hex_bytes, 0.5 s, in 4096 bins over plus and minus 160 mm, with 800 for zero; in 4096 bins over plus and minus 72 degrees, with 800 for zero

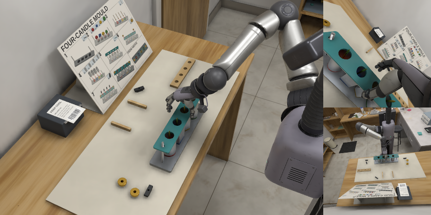R 64 936 877, -1 100 0, -90 -1 43, 66, tips 12 0 105, 20 78 105, 5 79 105, -8 34 55. Base. Camera 1063, 0 72 69, 100 0 0

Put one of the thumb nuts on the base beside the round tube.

A2D89E6CF8127FE7376D280D8B68027F4781801800781801800800800800800800
